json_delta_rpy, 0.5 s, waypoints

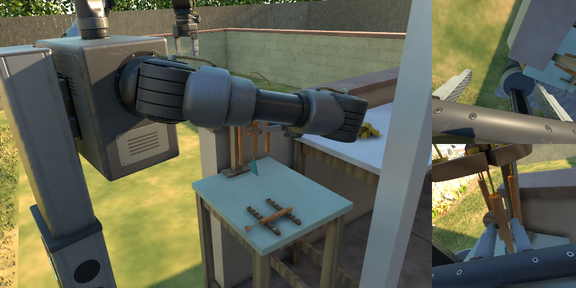R 575 -69 240, -26 92 -28, 96 28 2, 29. L 531 346 470, 0 0 -100, 0 -100 0, 110. Base. Camera -205 -739 631, 57 72 -40, 77 -64 -5

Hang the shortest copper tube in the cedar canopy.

{"right": {"position": {"x": -16.9, "y": -43.3, "z": -25.3}, "rotation": {"roll": -11.9, "pitch": -14.8, "yaw": 6.7}}, "left": {"position": {"x": -0.3, "y": 0.0, "z": 0.2}}, "base": {"forward": 0.2, "left": 0.0, "turn_left": 0.0}}
